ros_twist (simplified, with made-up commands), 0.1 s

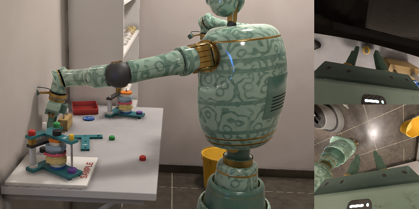R 417 -354 1041, -1 1 -100, 49 -87 -1, 40. L 528 563 885, 19 14 -97, 59 -81 0, 44. Base. Camera -849 1653 1486, 59 -76 -28, -78 -62 3

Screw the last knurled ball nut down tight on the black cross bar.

right_twist: {linear: {x: 0.000, y: 0.000, z: 0.000}, angular: {x: 0.00, y: 0.00, z: 0.00}}
right_gripper: {position: 0.040}
left_twist: {linear: {x: 0.004, y: 0.002, z: -0.048}, angular: {x: 0.00, y: 0.00, z: 0.00}}
left_gripper: {position: 0.044}
cmd_vel: {linear: {x: 0.000, y: 0.000}, angular: {z: 0.00}}
